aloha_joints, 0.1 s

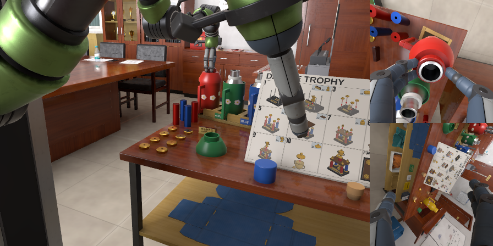R joints 5 -1 135 12 -112 -90, 458 -124 357, 26 76 -60, -29 65 70, 126, tips 0 -75 146, 12 74 147, -12 74 147. L joints 73 33 69 -8 -63 -168, 261 843 223, 0 -1 -100, 11 99 -1, 46, tips 0 32 145, 12 -31 147, -12 -31 146. Torso joints 724. Base. Camera 420 -489 405, -19 93 -32, 98 21 1
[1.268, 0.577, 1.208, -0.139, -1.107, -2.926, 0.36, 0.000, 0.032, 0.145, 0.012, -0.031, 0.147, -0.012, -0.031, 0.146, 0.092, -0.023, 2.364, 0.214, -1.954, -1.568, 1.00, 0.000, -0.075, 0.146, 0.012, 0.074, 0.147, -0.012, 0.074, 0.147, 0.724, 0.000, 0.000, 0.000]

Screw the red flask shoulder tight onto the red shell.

[1.255, 0.579, 1.202, -0.221, -1.120, -2.789, 0.39, 0.000, 0.034, 0.145, 0.012, -0.034, 0.147, -0.012, -0.034, 0.146, 0.092, -0.023, 2.364, 0.213, -1.954, -1.568, 1.00, 0.000, -0.075, 0.146, 0.012, 0.074, 0.147, -0.012, 0.074, 0.147, 0.723, 0.000, 0.000, 0.000]
